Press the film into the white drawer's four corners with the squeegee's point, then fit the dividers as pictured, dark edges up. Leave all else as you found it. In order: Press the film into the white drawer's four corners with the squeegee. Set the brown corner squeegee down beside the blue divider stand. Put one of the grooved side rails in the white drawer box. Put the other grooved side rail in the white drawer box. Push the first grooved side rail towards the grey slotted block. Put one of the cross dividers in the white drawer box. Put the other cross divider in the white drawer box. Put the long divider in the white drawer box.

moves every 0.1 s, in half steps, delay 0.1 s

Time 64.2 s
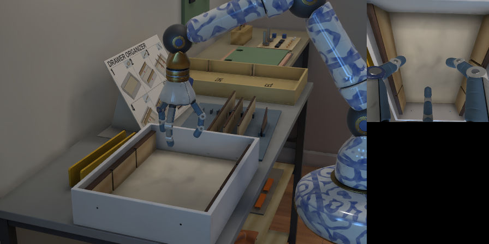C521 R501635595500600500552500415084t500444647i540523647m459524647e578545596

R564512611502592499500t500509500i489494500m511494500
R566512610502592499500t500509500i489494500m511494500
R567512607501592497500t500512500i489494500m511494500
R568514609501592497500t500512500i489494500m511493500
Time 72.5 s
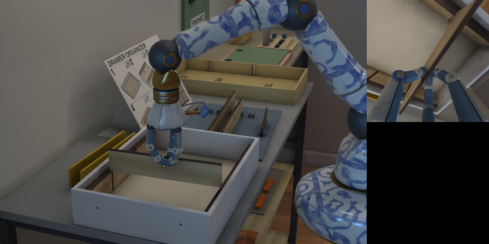C521 R492636551502600500466501406000t500490645i505505645m495505644e565551578

R500508500
R501508502
R501508502
hold
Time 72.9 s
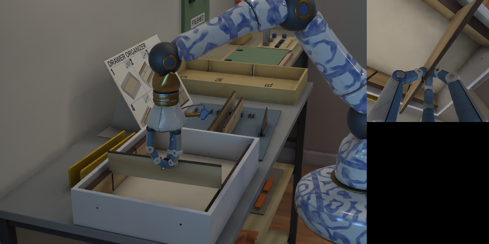C521 R492637551502600500466501406000t500490645i505505645m495505644e564551578

R500506500
hold
hold
hold
R501504497
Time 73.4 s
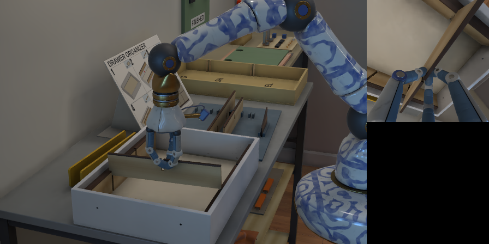C521 R492637551502600500466501406000t500490645i505505645m495505644e564552578

hold
hold
R500502496
hold
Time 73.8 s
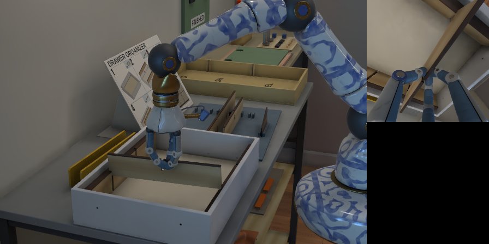C521 R492637551502600500466501406000t500490645i504505645m495505644e564552577

R499504498t499532476i469474465
Rt500531477i465478462
R500504500
R501506502
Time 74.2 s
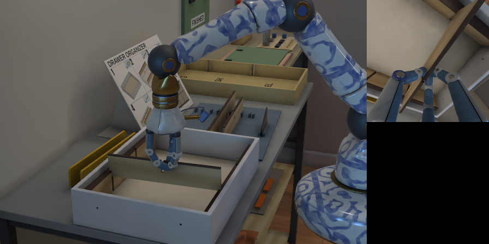C521 R492638551502600500466501406000t500490645i504505645m495505644e564552577

R501506502
R499506503
R499504503
hold
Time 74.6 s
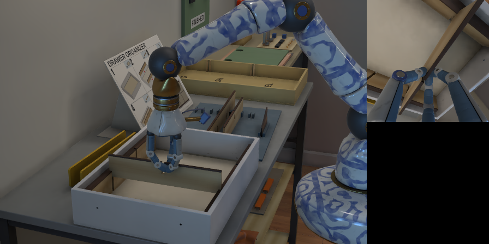C521 R492640551502600500466501406000t500490645i504505645m495505644e564552577

hold
R501506502
R501516502
R500526500501500502500
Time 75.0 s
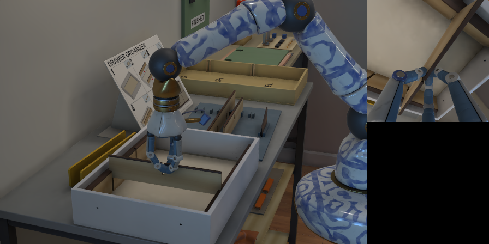C521 R492641551502600500466501406000t500490645i504505645m495505644e563552578

R500534500
R502536499501500502500
R502540499501500502500
R502538499
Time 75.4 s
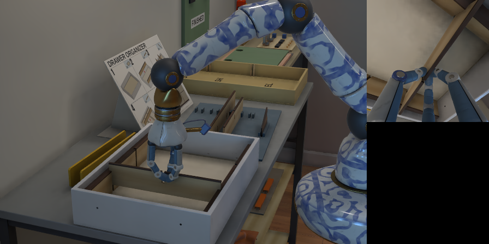C521 R492647551500600501466501406000t500490645i504505645m495505644e562553577

R502532499
R502524499
R502518499
hold
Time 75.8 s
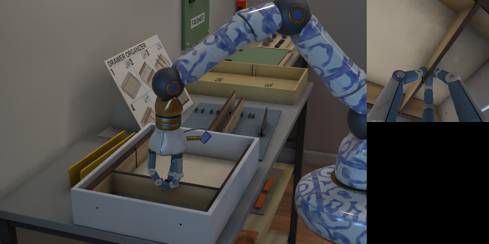C521 R492651551500600501466501406000t500490645i504505645m495506644e561554577

R500512500
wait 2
R500506500
R500502500t500524484i472481473m527482475
R500500500t500509496i489493493m510493494
Rt500499500i500501500m500500501
Ri501500500m499500500
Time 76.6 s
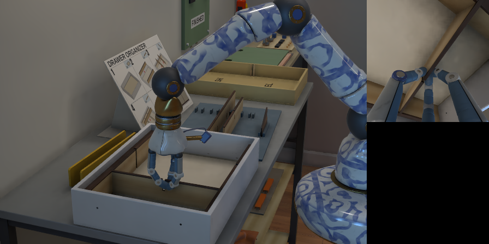C521 R492651551500600501466501406002t500489646i505506646m494506645e561554577

Rt500499499i501500499m499500499
Rt500499499i501500499m499500499
Rt500494500i506502500m495502500
Rt500492501i508503501m492503501
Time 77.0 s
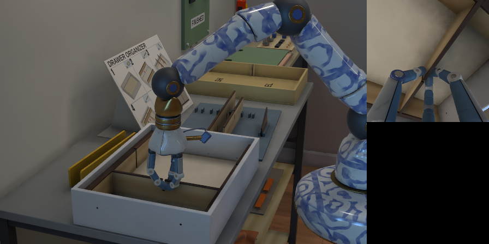C521 R492651551500600501466501406007t500487645i507507646m492507645e561554577

Rt500494501i509502501m491503502
Rt500499501m495501502
Ri503500500m498500501
hold
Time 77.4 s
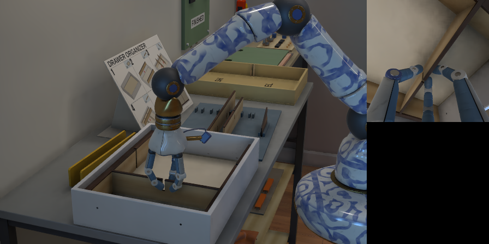C521 R492651551500600501466501406022t500480646i516510646m484510647e561554577

hold
R500488500t500498500i501501500m498500500
R501472502
R505452507500502500500
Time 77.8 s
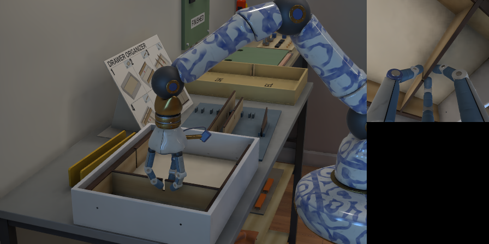C521 R492648551500600501466501406024t500480647i517510646m483510647e562553577

R508440516500506500500i501500500
R514442539500514500500
R524456566500522500500
R534476592500532500500
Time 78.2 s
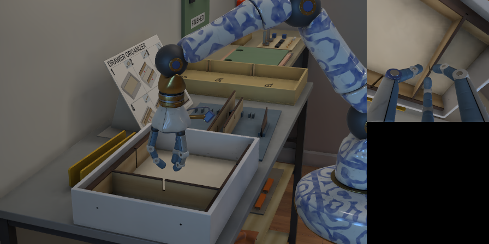C521 R495637559500600501457501410025t500479647i518510646m482510647e570548580

R541494611500538500500
R544504620502542499500
R547506623501544497500
R547506621499542498500
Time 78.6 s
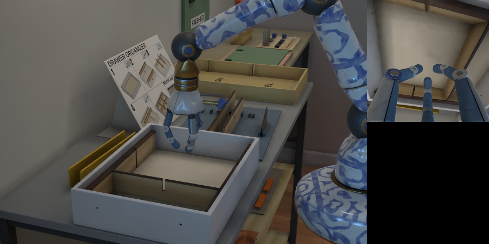C521 R505637584500600501432500427025t500479647i518510646m482510647e580543586

R545508622500542500500
R546508624502542499500
R547506623502542499500
R547506621502542499500
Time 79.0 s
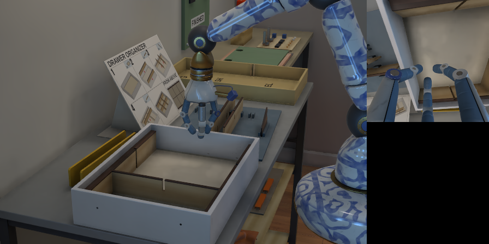C521 R514638610500600500413500451025t500479647i518510646m482510647e585541591

R547508623502544499500
R547508621502544499500
R546506619502542499500
R547506621502542499500
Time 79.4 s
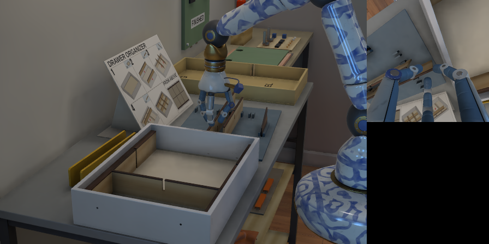C521 R524640636500600501402500482025t500479647i518510646m482510647e586542597

R546508624500542500500
R545508622500542500500e494520553
R545508618502542499500
R538510597502534499500
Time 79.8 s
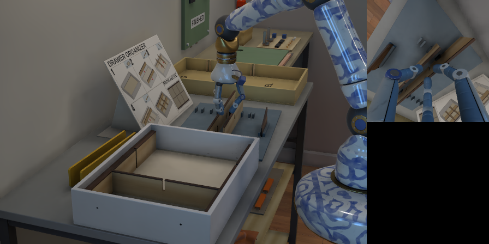C521 R533641662501600500401501513025t500479647i518510646m482510647e584546609

R528514577503526501500
R518514549503518501500
R512510526
R503506509502504499500
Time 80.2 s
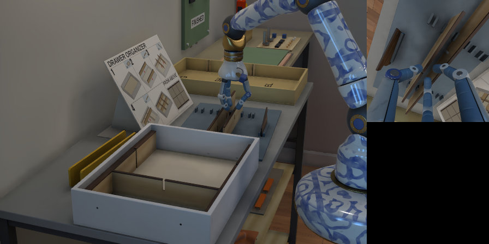C521 R538644674500600500404500527025t500479647i518510646m482510647e583550615

R501506502
hold
hold
hold
R500510500
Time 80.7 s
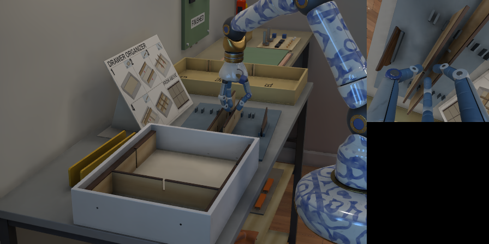C521 R538645674501600501404500528025t500479647i518510646m482510647e583550615

R500520500498500501500
R500528500
R500528500498500501500t500503500i498499500m503499500
R500520500t500505500i496498500m505498500
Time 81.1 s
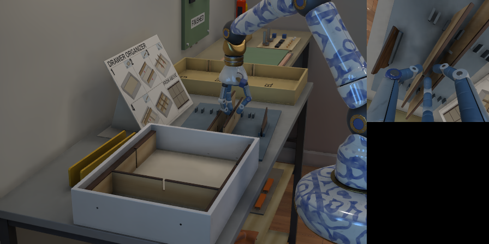C521 R538649674500600500404500528025t500479647i518510646m482510647e582552617

Rt500505500m505498500
R500502500t500505500i496498500m505497500
Rt500505500i496498500m505497500
Rt500505500i496498500m505497500
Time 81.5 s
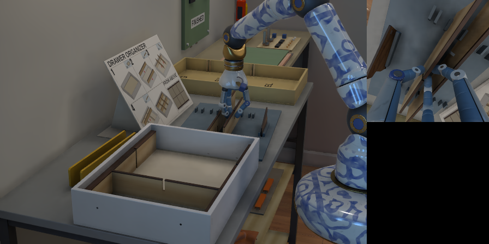C521 R538651674500600500404500528013t500486647i514508647m488507647e581552617

R500500500t500503500i496497500m505497500
Rt500499500i495497500m500499499
R499502498
Rt500500499i494496499
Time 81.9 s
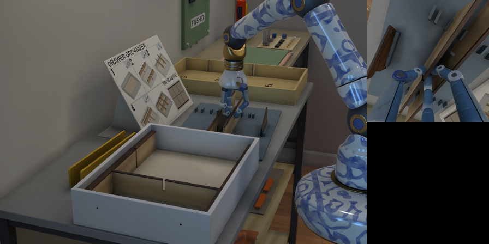C521 R538651674500600500404500528009t500486647i510506647m490506647e581552617

Ri494496499
Rt500514493i484490489m516491490
Rt500527484i471483474m530483476
R501498502t500535475i465478459m537479463
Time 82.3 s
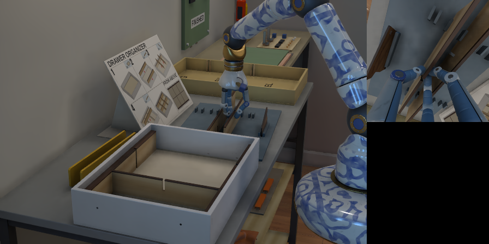C521 R538652674500600500404500528002t500487646i504504646m493504645e581552617

R500486500t500533476i466478461
R500472500i466478461
R500448500
R500426500
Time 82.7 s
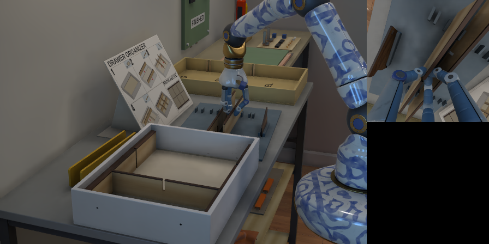C521 R538648674500600500404500528000t500489646i504504646m494505644e583550615

R497414491499504498500
R491412480499510498500
R480428458500524500500
R470450434500536500500
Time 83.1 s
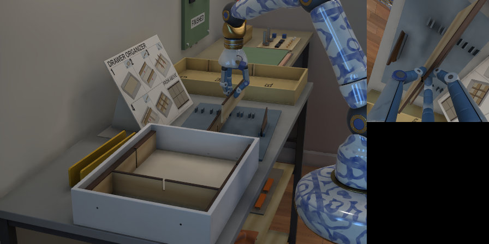C521 R536630671501600500406501533000t500489646i504505646m494505644e585546609

R458474409500548500500
R450488393498558501500
R446494388498562501500
R446496388497562499500
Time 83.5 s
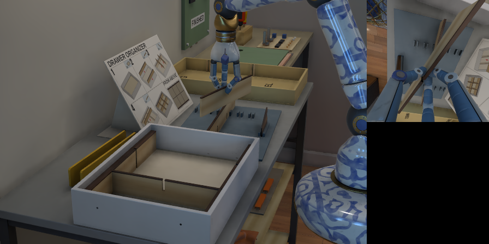C521 R527625651500600500425500566000t500489646i504505646m494505644e586542598

R445498386497562499500
R447498385500562500500
R448496387500562500500
R448496387498564501500
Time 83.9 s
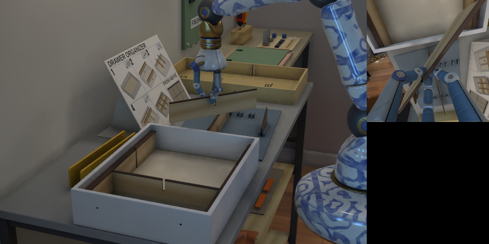C521 R516624626501600500461500592000t500489646i504505646m494505644e585541589

R446496388498564501500
R449498389498562501500
R450502393498560501500
R457506405498552501500
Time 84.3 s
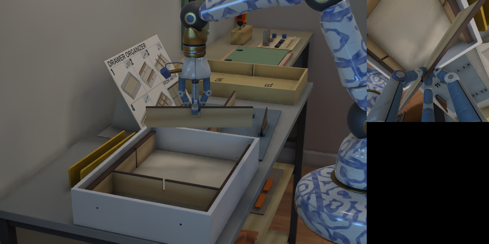C521 R505624602501600500507500600000t500489646i504505646m494505644e580542582

R464514426498542501500
R478518451500528500500
R488520474500514500500
R497516491
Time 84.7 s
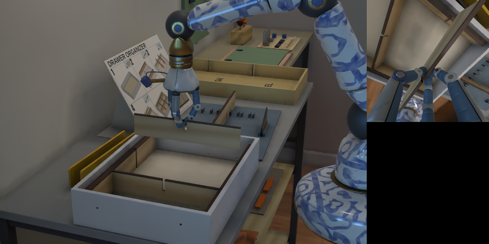C521 R499627588501600500533500594000t500489646i504505646m494505644e575544578

R500512500499502503500
R501506502
R501502502
hold
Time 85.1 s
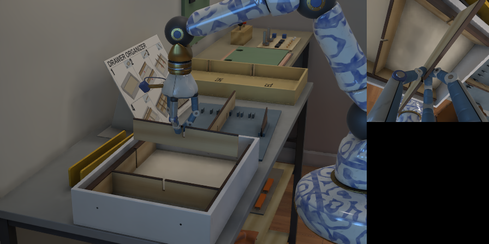C521 R498629588500600499534500594000t500489646i504505646m494505644e575544578

hold
hold
R500508500498498501500
R500516500498496501500
R500520500
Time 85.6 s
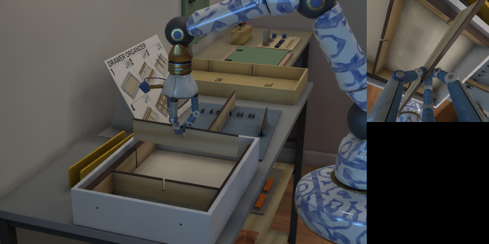C521 R498631588500600499533501594000t500489646i504505646m494505644e575544578

R499520498504498500500
R499516498
R502512499
R502508499
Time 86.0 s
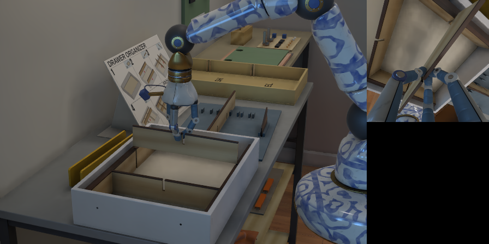C521 R498635587500600501532499595000t500489646i504505646m494505644e574545578

R504506499
R504508499
R502508499
R500508500
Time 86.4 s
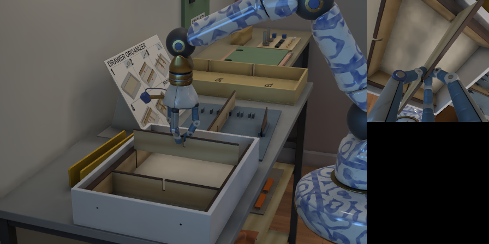C521 R499636587500600501532500595000t500489646i504505646m494505644e574545578

R502506499
hold
hold
R500508500
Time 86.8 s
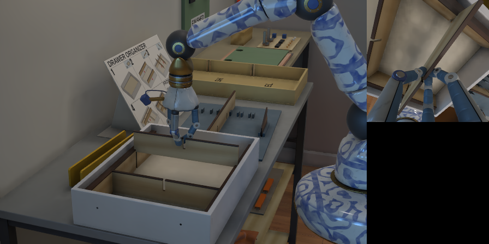C521 R499637587500600501532500595000t500489646i504505646m494505644e574545578

R500516500499500498500
R500524500
R500532500499500498500
R502536499499500498500
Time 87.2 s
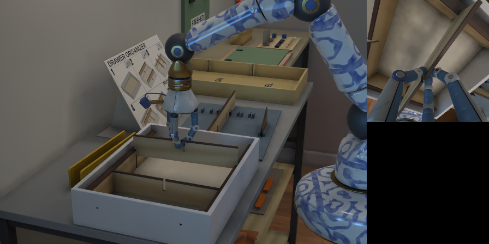C521 R498641587501600500532500595000t500489645i504505646m494505644e571546578

R500538500499500498500
R498536501499500498500
R502534499
R502530499
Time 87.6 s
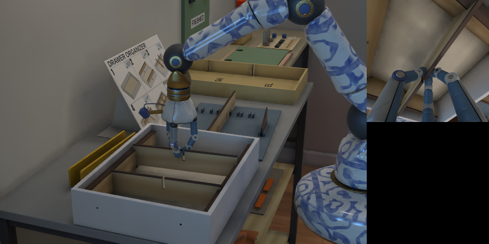C521 R498648588502600500533500595000t500489645i504505646m494505644e568549578

R502524499
R500518500
R498512501
R498514501
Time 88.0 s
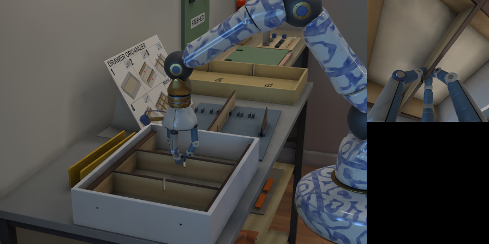C521 R498651587502600500532500595000t500490645i503505645m494505644e567549578

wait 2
R498506501
R498502501t500525484i472482473m528483475
Rt500509496i489493493m511493494
R498502501t500499500i501500500m500500501
R498502501t500499500m499500500
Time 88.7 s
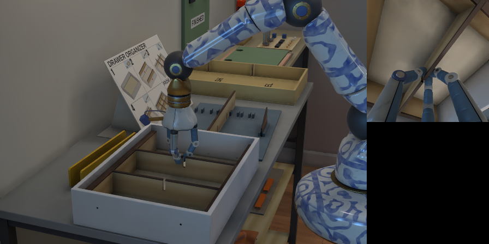C521 R498651587502600500532500595002t500489646i504505646m493505645e568549578

Rt500499499i501500499m499500499
Rt500499499i501500499m499501499
Rt500495500i506503500m495502500
R500500500t500493500i511504500m494503501
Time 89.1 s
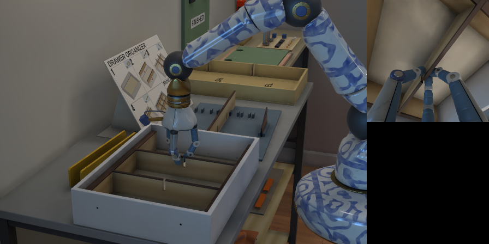C521 R498651587502600500532500595007t500486645i506507646m492507645e567549578

Rt500494501i511504501m494502502
Rt500499501i506502501m496501501
Ri502500501m497501501
hold
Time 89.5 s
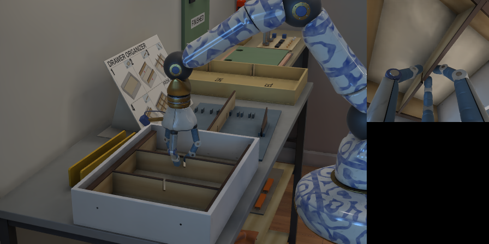C521 R498651587502600500532500595021t500480647i517510646m485509646e567549578

hold
hold
R500488500t500498500i501500500m498501500
R500474500
R502454506500498500500
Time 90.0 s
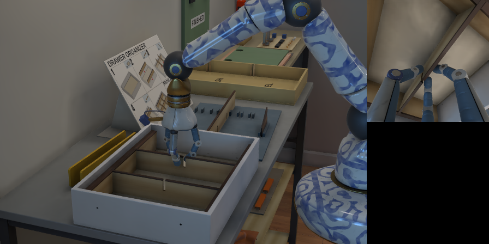C521 R498649587502600500532500595023t500480647i517510647m483510647e568548578

R505442513500494500500
R512444534500484500500
R519456557500472500500
R527478584500458500500
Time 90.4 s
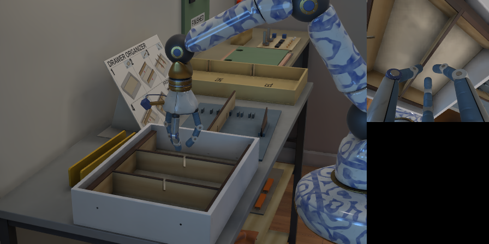C521 R500638592502600500524500597025t500479647i517510647m482510647e574545581

R535498600499450498500
R539508611499444498500
R540512613500442500500
R540512615500442500500
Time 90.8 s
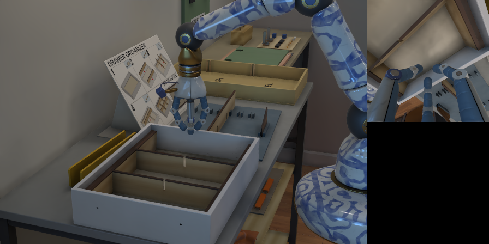C521 R507638614502600499486501599025t500479647i517510647m482510647e576545590

R540512615500442500500
R538512616500442500500
R538512614503442501500e506514557
R540512615503442501500
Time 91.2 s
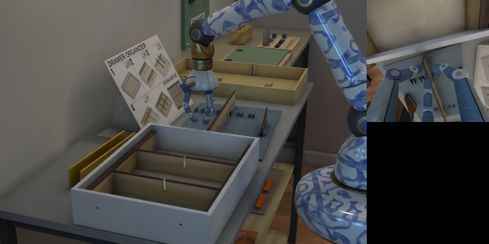C521 R515640639502600499447502584025t500479647i517510647m482510647e577547601

R540512615500442500500
R540512613500442500500
R539512611502444499500
R536508598503450501500
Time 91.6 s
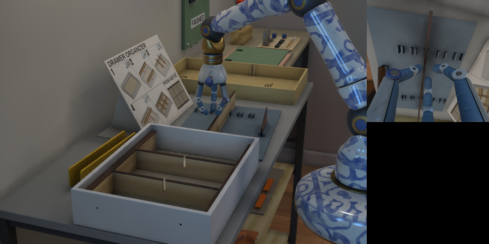C521 R523643664502600499416502554025t500479647i517510647m482510647e578552614

R530506583503458501500
R521504558502470499500
R511502534500482500500
R503502514500492500500
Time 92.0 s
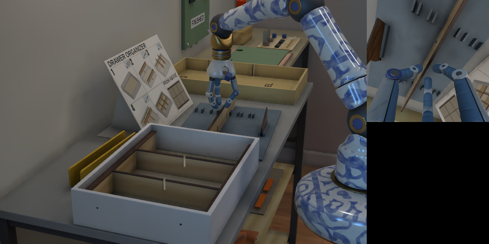C521 R529644679501600500405502530025t500479647i517510647m482511647e579557622

R501504504
hold
hold
hold
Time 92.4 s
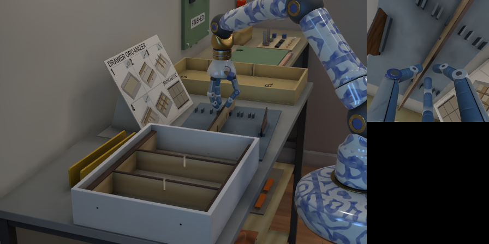C521 R529645681501600500404501528025t500479647i517510647m482511647e579557623

R500508500
R500518500
R502528499
R502530499t500503500i497498500m502498500
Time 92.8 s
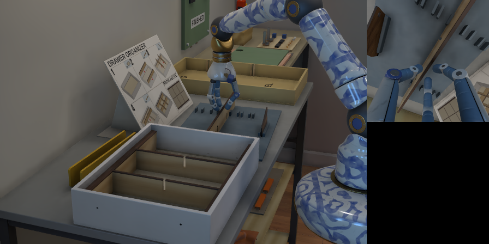C521 R529648680502600500404502528025t500479647i517510647m482511647e579558624

R500522500501500502500t500505500i495497500m504497500
R500510500t500505500m504497500
Rt500505500i495497500m505498500
R500502500t500505500i495497500m505498500
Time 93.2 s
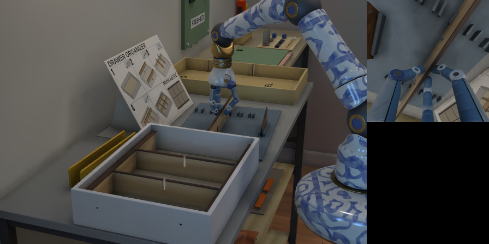C521 R529651680501600500404501528014t500485647i513507647m486508647e579558624

Rt500505500i495497500m505497500
Rt500501500i499499499m505497500
Rm505497500
Rt500500499m506496499
